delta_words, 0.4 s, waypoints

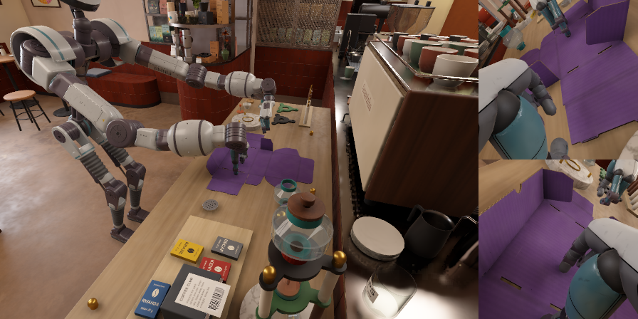R 9 671 924, 1 100 0, 30 0 95, 46, tips 22 13 153, 21 103 154, 8 54 91. L 157 660 1240, 9 99 -13, 13 12 98, 22, tips 24 -29 133, 25 -88 135, 8 -54 93. Base. Camera 693, 1 57 82, 100 -1 0

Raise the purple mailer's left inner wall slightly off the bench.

R left 1 down 22 near 2 tipaway 0 open 1t500499500i501501500m500500500 L right 6 down 34 away 1 tipaway 0 close 1t501499500i500500500m500500500 B500500500
